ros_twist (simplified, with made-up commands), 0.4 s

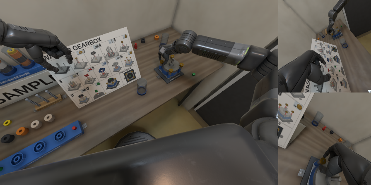R 531 -264 89, 0 0 -100, 98 20 0, 16, tips 14 25 124, 15 69 125, 6 43 74, -10 41 66, -22 39 59. L 379 187 303, 0 0 -100, -59 81 0, 21, tips 15 -21 125, 15 -72 126, 6 -43 74, -10 -40 66, -21 -39 60. Base. Head -12 59. Camera 70 -15 567, 48 -11 -87, -21 -98 1

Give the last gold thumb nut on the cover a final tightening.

right_twist: {linear: {x: 0.000, y: 0.000, z: 0.001}, angular: {x: 0.00, y: 0.00, z: 0.00}}
right_gripper: {position: 0.011}
right_thumb: {thumb_x: 0.003, thumb_y: 0.011, thumb_z: 0.000}
right_index: {index_x: 0.000, index_y: -0.009, index_z: 0.000}
right_middle: {middle_x: 0.000, middle_y: 0.000, middle_z: 0.000}
right_ring: {ring_x: 0.000, ring_y: 0.000, ring_z: 0.000}
right_little: {little_x: 0.000, little_y: 0.000, little_z: 0.000}
left_twist: {linear: {x: 0.000, y: 0.001, z: 0.000}, angular: {x: 0.00, y: 0.00, z: 0.00}}
left_gripper: {position: 0.021}
left_thumb: {thumb_x: 0.000, thumb_y: 0.000, thumb_z: 0.000}
left_index: {index_x: 0.000, index_y: 0.000, index_z: 0.000}
left_middle: {middle_x: 0.000, middle_y: 0.000, middle_z: 0.000}
left_ring: {ring_x: 0.000, ring_y: 0.000, ring_z: 0.000}
left_little: {little_x: 0.000, little_y: 0.000, little_z: 0.000}
cmd_vel: {linear: {x: 0.000, y: 0.000}, angular: {z: 0.000}}
head: {pan: 0.00, tilt: 0.00}
